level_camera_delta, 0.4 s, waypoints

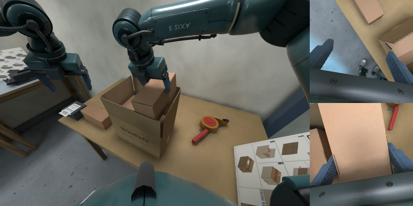R 6 218 344, 30 91 28, 87 -15 -47, 89. L -301 202 320, -22 95 23, 94 14 30, 100. Base. Head -4 41. Camera 598, 0 66 75, 100 0 0

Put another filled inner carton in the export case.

R509594512490500504487 L501500501 B500500500
